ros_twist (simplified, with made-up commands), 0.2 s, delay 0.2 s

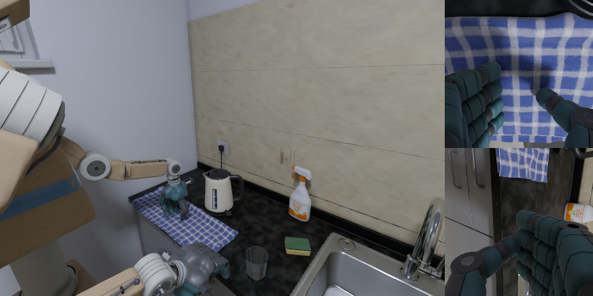R 331 -315 919, 76 0 -65, 64 -9 76, 0, tips 0 -11 179, 43 7 184, 14 7 184, -14 7 184, -43 7 184. L 556 95 828, 1 2 -100, -14 -99 -2, 50, tips 0 40 180, 43 -36 183, 14 -36 183, -14 -36 183, -43 -36 183. Camera -59 -652 1515, 76 55 -34, 58 -81 -3

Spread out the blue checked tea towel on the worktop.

right_twist: {linear: {x: 0.000, y: 0.000, z: 0.000}, angular: {x: 0.00, y: 0.00, z: 0.00}}
right_gripper: {position: 0.000}
right_thumb: {thumb_x: 0.000, thumb_y: 0.000, thumb_z: 0.000}
right_index: {index_x: 0.000, index_y: 0.000, index_z: 0.000}
right_middle: {middle_x: 0.000, middle_y: 0.000, middle_z: 0.000}
right_ring: {ring_x: 0.000, ring_y: 0.000, ring_z: 0.000}
right_little: {little_x: 0.000, little_y: 0.000, little_z: 0.000}
left_twist: {linear: {x: 0.000, y: 0.000, z: 0.000}, angular: {x: 0.00, y: 0.00, z: 0.00}}
left_gripper: {position: 0.037}
left_thumb: {thumb_x: 0.000, thumb_y: -0.005, thumb_z: -0.001}
left_index: {index_x: 0.000, index_y: 0.017, index_z: 0.000}
left_middle: {middle_x: 0.000, middle_y: 0.017, middle_z: 0.000}
left_ring: {ring_x: 0.000, ring_y: 0.017, ring_z: 0.000}
left_little: {little_x: 0.000, little_y: 0.017, little_z: 0.000}
